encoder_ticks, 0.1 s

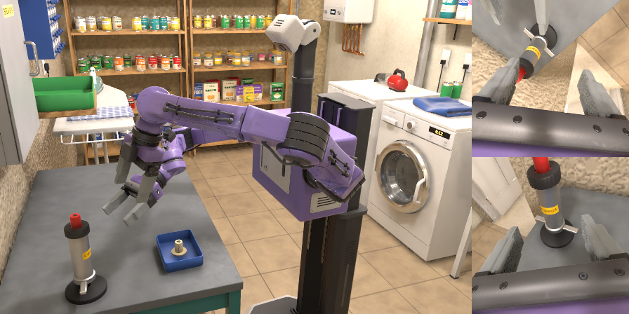R joints 75 31 102 108 8 65 43, 608 34 175, 80 43 -41, 47 -88 0, 80. L joints 134 30 63 86 90 91 -132, 578 119 289, 31 -8 -95, -41 89 -21, 80. Torso joints 628. Base. Camera 679 1002 720, -36 -85 -38, -92 38 1
2902,2398,3209,3274,2137,2789,2539,80,3573,2385,2769,3023,3070,3078,546,80,628,0,0,2048

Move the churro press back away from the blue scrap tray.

done
